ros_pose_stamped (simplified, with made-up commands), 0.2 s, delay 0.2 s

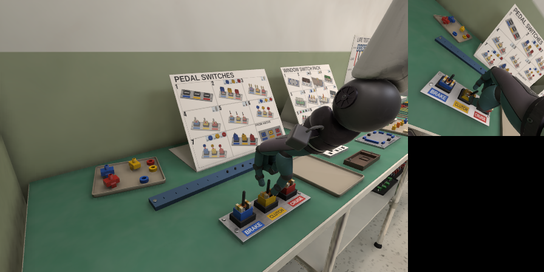R 363 -215 64, 7 -3 -100, 92 -38 8, 9, tips 15 29 124, 16 62 125, 7 44 69, -10 41 61, -22 40 55. Base. Camera 265 191 330, 50 -78 -36, -84 -54 0
pose: {position: {x: 0.3627, y: -0.2155, z: 0.0639}, orientation: {x: 0.829, y: 0.558, z: 0.021, w: 0.034}}
gripper: {position: 0.0088}
thumb: {thumb_x: 0.0152, thumb_y: 0.0292, thumb_z: 0.1241}
index: {index_x: 0.0157, index_y: 0.0625, index_z: 0.1252}
middle: {middle_x: 0.0068, middle_y: 0.0435, middle_z: 0.0692}
ring: {ring_x: -0.0104, ring_y: 0.0414, ring_z: 0.0606}
little: {little_x: -0.0217, little_y: 0.0397, little_z: 0.0550}
base: {forward: 0.0000, left: 0.0000, turn_left: 0.000}

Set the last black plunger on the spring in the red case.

pose: {position: {x: 0.3636, y: -0.2163, z: 0.0839}, orientation: {x: 0.829, y: 0.558, z: 0.021, w: 0.034}}
gripper: {position: 0.0081}
thumb: {thumb_x: 0.0153, thumb_y: 0.0308, thumb_z: 0.1240}
index: {index_x: 0.0153, index_y: 0.0632, index_z: 0.1247}
middle: {middle_x: 0.0059, middle_y: 0.0435, middle_z: 0.0740}
ring: {ring_x: -0.0104, ring_y: 0.0414, ring_z: 0.0636}
little: {little_x: -0.0207, little_y: 0.0382, little_z: 0.0575}
